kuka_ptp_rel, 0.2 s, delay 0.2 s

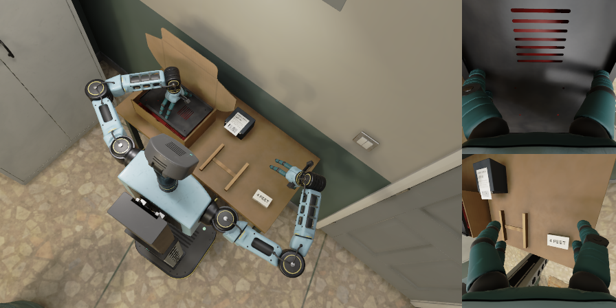R joints 94 94 -82 114 -65 79 -65, 417 -330 201, 21 45 -87, -2 -88 -47, 112, tips 19 -66 131, 19 66 131, -19 66 131, -19 -66 131. L joints 94 68 -90 112 -87 93 -140, 439 286 134, 0 -1 -100, -100 8 0, 112, tips 19 86 120, 19 -84 121, -19 -84 120, -19 86 119. Torso joints 690. Base. Camera -156 -278 1486, 37 14 -92, 56 -82 10

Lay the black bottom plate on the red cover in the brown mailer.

R: PTP_REL {A1 -0.14, A2 0.07, A3 -0.14, A4 0.17, A5 -0.10, A6 -0.29, A7 -0.02}
L: PTP_REL {A1 -1.64, A2 -0.29, A3 -1.36, A4 -0.44, A5 -1.55, A6 -2.53, A7 -0.10}
L: GRIP(111.6)
SET_torso({t1 1.4})
